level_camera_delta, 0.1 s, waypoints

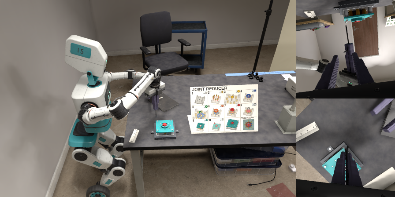R -1 831 1077, 0 100 1, 75 -1 66, 3. L -18 828 1199, 3 1 -100, 100 0 3, 36. Base. Camera 990, -3 57 82, 100 6 0

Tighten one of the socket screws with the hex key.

R502504481500420499497 L500500499500501500500 B500500500
